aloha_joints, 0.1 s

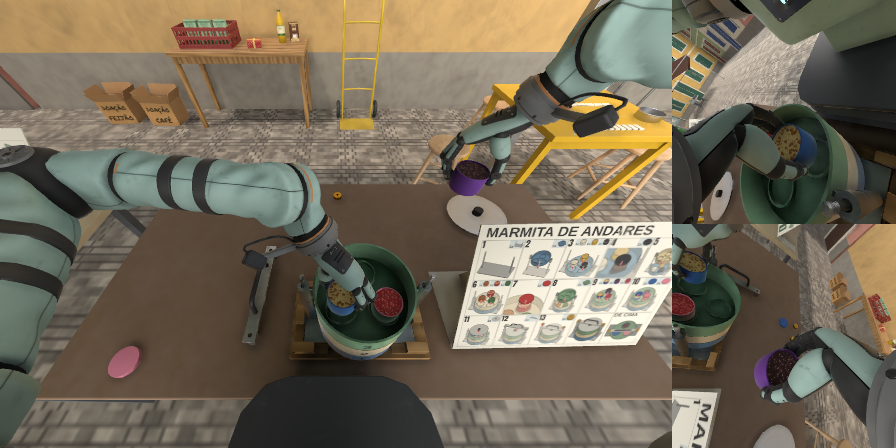R joints 123 86 -102 110 142 -72 5, 454 -231 328, -11 -16 -98, 53 82 -19, 49, tips 13 9 105, 18 71 105, 3 71 105. L joints 90 47 -73 124 125 -63 -13, 294 -13 205, 0 0 -100, 50 87 0, 48, tips 13 -9 105, 18 -69 105, 4 -69 106. Torso joints 236. Base. Head 0 43. Camera 145 -1 576, 63 0 -77, 0 -100 0
[1.570, 0.823, -1.277, 2.171, 2.186, -1.108, -0.230, 0.59, 0.013, -0.009, 0.105, 0.018, -0.069, 0.105, 0.004, -0.069, 0.106, 2.153, 1.504, -1.779, 1.928, 2.472, -1.255, 0.093, 0.61, 0.013, 0.009, 0.105, 0.018, 0.071, 0.105, 0.003, 0.071, 0.105, 0.236, 0.000, 0.000, 0.000, 0.000, 0.750]

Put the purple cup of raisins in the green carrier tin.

[1.540, 0.817, -1.293, 2.171, 2.146, -1.097, -0.239, 0.41, 0.012, -0.021, 0.104, 0.017, -0.062, 0.105, 0.004, -0.065, 0.104, 2.153, 1.504, -1.779, 1.927, 2.472, -1.255, 0.093, 0.43, 0.014, 0.021, 0.103, 0.017, 0.063, 0.104, 0.003, 0.067, 0.104, 0.236, 0.000, 0.000, 0.000, 0.001, 0.750]
